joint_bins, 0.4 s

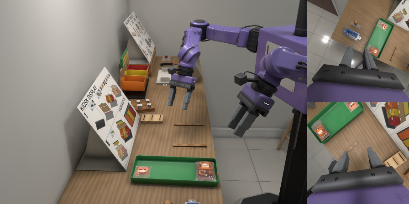R joints 97 52 82 118 60 75 6, 503 -109 166, 32 27 -91, 66 -75 1, 57. L joints 148 80 49 131 59 89 19, 469 289 273, 50 -4 -87, -9 -100 -1, 32. Torso joints 724. Base. Camera 880 960 725, -22 -87 -43, -96 26 -3

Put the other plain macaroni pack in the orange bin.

120 70 132 95 132 126 121 154 128 128 128 128 128 128 128 87 128 128 128 128
